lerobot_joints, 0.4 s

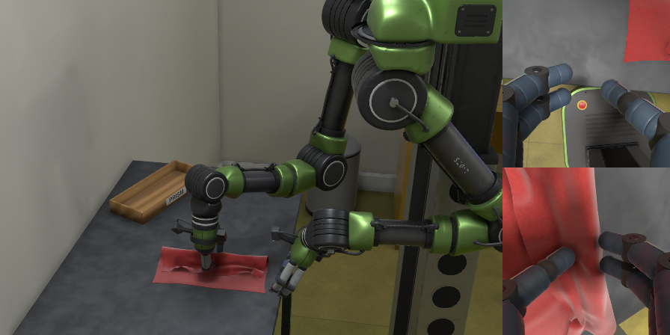R joints -36 6 100 7 -99 138, 412 -24 33, -9 -48 -87, -17 -85 49, 20, tips 0 -18 145, 12 19 146, -12 18 146. L joints -1 -50 141 45 -75 67, 257 134 73, 47 -7 -88, -15 -99 0, 24, tips 0 21 146, 12 -20 147, -12 -20 147. Torso joints 607. Base. Camera 318 1365 1025, 0 -88 -47, -100 0 0
{"right_j1.pos": -35.6, "right_j2.pos": 6.5, "right_j3.pos": 100.1, "right_j4.pos": 7.2, "right_j5.pos": -98.6, "right_j6.pos": 138.5, "right_grip.pos": 16, "right_thumb_x.pos": 0.0, "right_thumb_y.pos": -18.5, "right_thumb_z.pos": 145.2, "right_index_x.pos": 11.5, "right_index_y.pos": 18.6, "right_index_z.pos": 146.5, "right_middle_x.pos": -11.5, "right_middle_y.pos": 18.4, "right_middle_z.pos": 146.4, "left_j1.pos": -1.0, "left_j2.pos": -49.6, "left_j3.pos": 141.4, "left_j4.pos": 45.1, "left_j5.pos": -75.3, "left_j6.pos": 66.7, "left_grip.pos": 19, "left_thumb_x.pos": 0.0, "left_thumb_y.pos": 21.3, "left_thumb_z.pos": 145.5, "left_index_x.pos": 11.5, "left_index_y.pos": -19.9, "left_index_z.pos": 146.7, "left_middle_x.pos": -11.5, "left_middle_y.pos": -19.9, "left_middle_z.pos": 146.7, "t1.pos": 607.3, "forward.pos": 0.0, "left.pos": 0.0, "turn_left.pos": 0.0}

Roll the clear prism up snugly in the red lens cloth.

{"right_j1.pos": -41.2, "right_j2.pos": 13.9, "right_j3.pos": 86.4, "right_j4.pos": -2.1, "right_j5.pos": -102.8, "right_j6.pos": 142.1, "right_grip.pos": 2, "right_thumb_x.pos": 0.0, "right_thumb_y.pos": -6.7, "right_thumb_z.pos": 140.8, "right_index_x.pos": 11.5, "right_index_y.pos": 7.8, "right_index_z.pos": 143.3, "right_middle_x.pos": -11.5, "right_middle_y.pos": 8.2, "right_middle_z.pos": 143.4, "left_j1.pos": -0.9, "left_j2.pos": -49.5, "left_j3.pos": 141.4, "left_j4.pos": 45.1, "left_j5.pos": -75.5, "left_j6.pos": 66.7, "left_grip.pos": 20, "left_thumb_x.pos": 0.0, "left_thumb_y.pos": 21.7, "left_thumb_z.pos": 145.3, "left_index_x.pos": 11.5, "left_index_y.pos": -20.9, "left_index_z.pos": 146.7, "left_middle_x.pos": -11.5, "left_middle_y.pos": -20.6, "left_middle_z.pos": 146.7, "t1.pos": 607.1, "forward.pos": 0.1, "left.pos": 0.0, "turn_left.pos": 0.0}
